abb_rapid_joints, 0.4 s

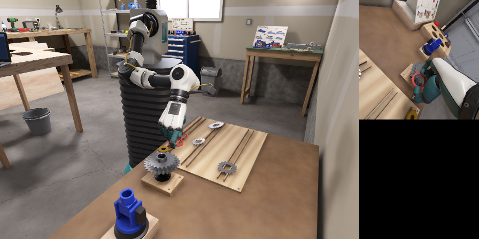R joints 16 56 72 19 -87 74, 373 -705 912, -4 5 -100, 0 -100 -5, 24, tips 16 20 107, 17 73 108, 6 45 63, -10 43 56, -22 42 51. Torso joints 359. Base. Camera 559 -1279 1300, -26 86 -44, 96 29 0
MoveAbsJ [16.4,55.7,71.9,19.3,-86.8,73.7], vmax, fine, tool0;
g_MoveTo 23.6;
Set_thumb [16.3,20.2,107.0];
Set_index [16.9,72.5,107.6];
Set_middle [6.4,45.0,62.5];
Set_ring [-10.5,42.6,56.3];
Set_little [-21.9,41.6,51.1];
Set_torso [359.1];
Set_base [0.0,0.0,0.0];

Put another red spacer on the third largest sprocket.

MoveAbsJ [20.1,56.5,59.4,18.4,-81.7,78.8], vmax, fine, tool0;
g_MoveTo 8.8;
Set_thumb [17.1,26.2,105.4];
Set_index [17.6,67.2,106.3];
Set_middle [6.4,45.0,63.3];
Set_ring [-10.7,42.9,56.0];
Set_little [-21.2,41.7,51.6];
Set_base [0.2,-0.1,0.0];
